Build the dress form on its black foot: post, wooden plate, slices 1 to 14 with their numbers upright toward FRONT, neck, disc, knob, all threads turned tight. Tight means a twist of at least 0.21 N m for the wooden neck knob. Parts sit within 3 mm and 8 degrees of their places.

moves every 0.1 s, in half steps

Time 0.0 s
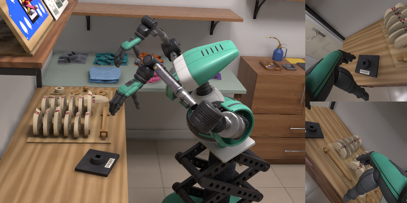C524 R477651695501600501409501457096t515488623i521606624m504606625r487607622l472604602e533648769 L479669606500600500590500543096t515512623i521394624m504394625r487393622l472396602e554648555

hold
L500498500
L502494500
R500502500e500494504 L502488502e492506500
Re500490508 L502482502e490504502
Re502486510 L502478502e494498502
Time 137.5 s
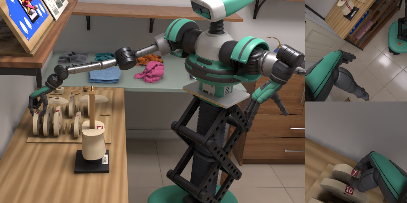C524 R375703651502597474400500492012t515527625i515565626m506543574r490541566l478539560e472648707 L602636537534594495593466487096t515512623i521394624m504394625r487393622l472396602e663614585

R500500500t500505500i501492500
Rt500505500i501492500
Rt500504500i501492499
Rt500502499i500495498
Rt500508497i501491496m500500498r500500498l501500499
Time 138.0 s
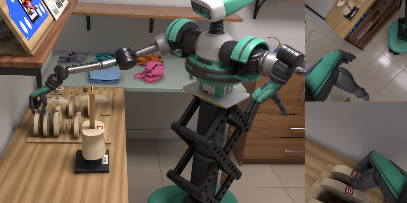C524 R375703651502597474400500492006t515530625i516558626m506543574r490541566l478539560e472648707 L602636537534594495593466487096t515512623i521394624m504394625r487393622l472396602e663614585

Rt501514495i502487495m500500497r500500497l501500497
Rt501516495i502486495m500500497
Rm500500497r500500497l501500497
Rm500500497r500500497
Rm500500497l501500498
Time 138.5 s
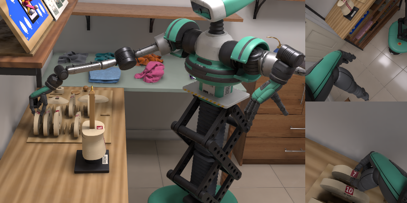C524 R375703651502597474400500492005t515531624i516558626m506544569r490540561l479539555e472648707 L602636537534594495593466487096t515512623i521394624m504394625r487393622l472396602e663614585

Rm500500497r500500497l500500498
hold
Rm500500497r500501497l500500498
hold
Rm500500497r500501498l500501498
hold
Rm500501497r500501498
hold
Rt502515496r500501499l500501499
hold
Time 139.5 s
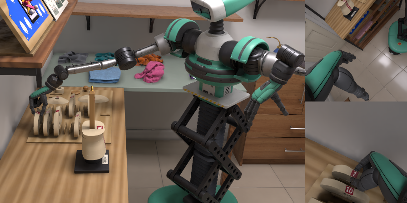C524 R375703651502597474400500492005t515531624i516558626m506545563r490542556l478541551e472648707 L602636537534594495593466487096t515512623i521394624m504394625r487393622l472396602e663614585

hold
R502472500
R500444500
R500416502
R502406502
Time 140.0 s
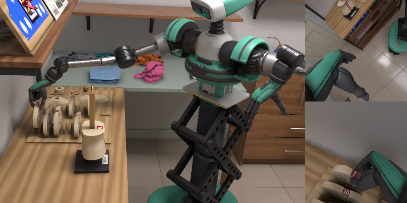C524 R375692651502597474400500493005t515531624i516558626m506545563r490542556l478541551e471647710 L602636537534594495593466487096t515512623i521394624m504394625r487393622l472396602e663614585

R508398500500500502500
R516398496500500506500e488484530
R534404492500500512500e495498548
R554410485500500520500
R582426479500500530500
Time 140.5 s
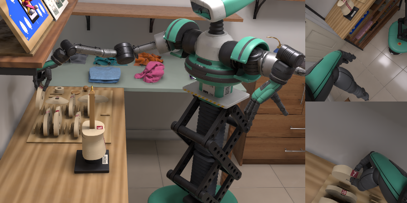C524 R383668649491596475401489493005t515531624i516558626m506545563r490542556l478541551e470646720 L602636537534594495593466487096t515512623i521394624m504394625r487393622l472396602e663614585

R600438473500500536500
R612452469501500540500
R614456464501500542500
R614462464499500542500
R610462465499500542500e510516514
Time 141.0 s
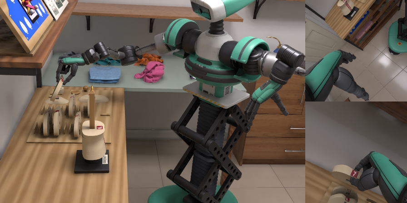C524 R409656641458587475411455493005t515531624i516558626m506545563r490542556l478541551e474652733 L602636537534594495593466487096t515512623i521394624m504394625r487393622l472396602e663614585

R604466463499500542500
R599466461499500542500
R597468459499498542500
R593466457499498544500
R587468455497498544500e507520460
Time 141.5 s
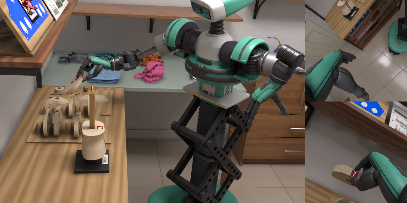C524 R432647631429565473434425493005t515531624i516558626m506545563r490542556l478541551e476658729 L602636537534594495593466487096t515512623i521394624m504394625r487393622l472396602e663614585

R583468455497498542500e505516456
R579470455497498542500e507514454
R575472453497498542500e509516452
R571472451495496544500e509512452
R569472449495496544500e509510452
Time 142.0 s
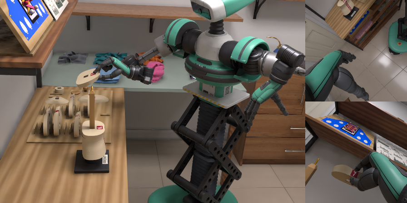C524 R450638619411534469465406495005t515531624i516558626m506545563r490542556l478541551e478661717 L602636537534594495593466487096t515512623i521394624m504394625r487393622l472396602e663614585

R565476445495496542500e509506448
R557478437495494542500e511502442
R537490418494494536500e513498430
R513500400494496530500e519494418
R499508408496496520500e521492426
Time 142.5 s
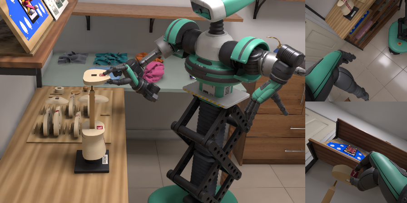C524 R459634599406504465496400499005t515531624i516558626m506545563r490542556l478541551e481662701 L602636537534594495593466487096t515512623i521394624m504394625r487393622l472396602e663614585

R495508430498496512500e517492446
R498504464498496506500
hold
R498498502500500500500
hold
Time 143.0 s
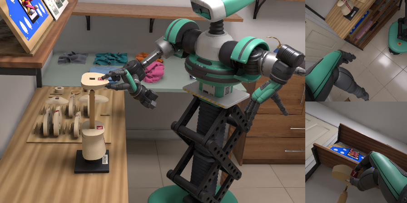C524 R459635593407500464500400500005t515531624i516558626m506545563r490542556l478541551e484661693 L602636537534594495593466487096t515512623i521394624m504394625r487393622l472396602e663614585

hold
R500514500
R500528502502502498500
R500536502
R500532500
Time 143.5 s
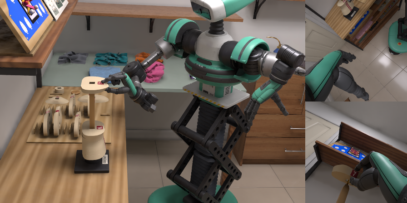C524 R459640593406501465499400499005t515531624i516558626m506545563r490542556l478541551e485662694 L602636537534594495593466487096t515512623i521394624m504394625r487393622l472396602e663614585

R500532500
R500530500
R500528500
R500526500t501511497i502489497r500501500
R500518500t500504499i500496499r500501500
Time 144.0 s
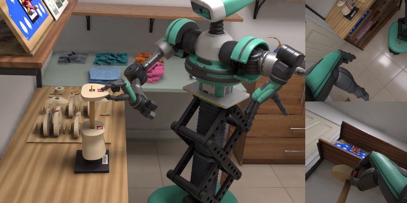C524 R459647593406501465499400499005t515531624i516558626m506545563r490543556l478541551e487664694 L602636537534594495593466487096t515512623i521394624m504394625r487393622l472396602e663614585

Rt500499500i500501500r500499500
Rt500498500r500499500
R500498502t500498500i500501500
Rt500498500i500502500
Rt500495500i499507500m500500502r500500501l500499501
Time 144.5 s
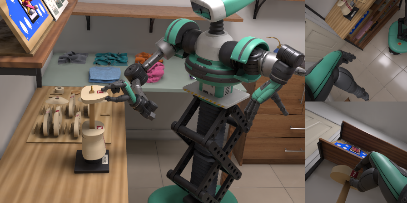C524 R459648593406501465499400499010t515528624i516561626m506545563r490542556l478541551e487665694 L602636537534594495593466487096t515512623i521394624m504394625r487393622l472396602e663614585

Rt500492500i499509500r500498503l501498503
Rt500493500m500499507r500499506l501499505
Rt500497500m500497506
Ri500501499m500499507r500500503l500500502
Rt500502500m500500505r500500502l500500502
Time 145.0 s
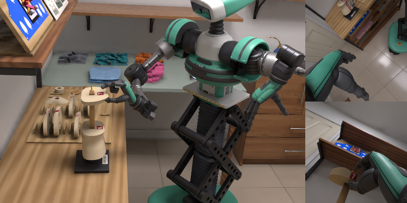C524 R459648593406501465499400499020t515520625i515569625m506543571r490541562l479540556e487665694 L602636537534594495593466487096t515512623i521394624m504394625r487393622l472396602e663614585

R500504500r500500502
R500524500l500500502
R502550500m500500501r500500502l500500502
R502576500e518516492
R502592498498498500500r500500502
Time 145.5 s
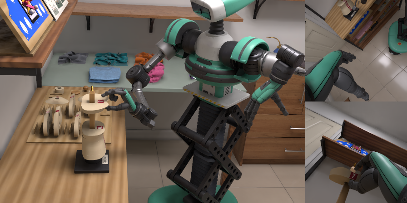C524 R459659593407501465499400499019t515522625i515569625m507543574r490541565l478540559e489667693 L602636537534594495593466487096t515512623i521394624m504394625r487393622l472396602e663614585

R500594498l501500501
R502586500
R506566500
R512546500500500500500
R518530502
